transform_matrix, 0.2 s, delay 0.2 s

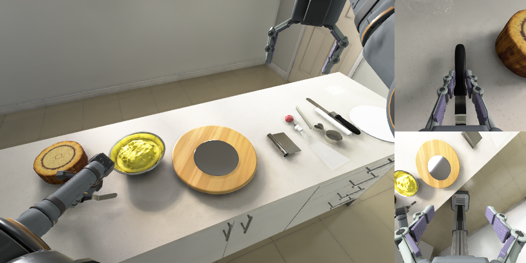R 607 13 1456, 0 0 -100, 0 -100 0, 106. L 273 608 953, -40 54 -74, 81 59 0, 22. Camera 129 37 1676, 65 29 -70, 41 -91 0
right matrix: 1.000 0.000 -0.003 0.607 0.000 -1.000 -0.002 0.013 -0.003 0.002 -1.000 1.456; gripper: 0.106
left matrix: -0.438 0.807 -0.396 0.273 0.602 0.591 0.537 0.608 0.668 -0.003 -0.744 0.953; gripper: 0.022

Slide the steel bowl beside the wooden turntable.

right matrix: 1.000 0.000 -0.001 0.607 0.000 -1.000 -0.001 0.013 -0.001 0.001 -1.000 1.456
left matrix: -0.427 0.817 -0.388 0.238 0.610 0.576 0.543 0.662 0.667 -0.005 -0.745 0.935; gripper: 0.000
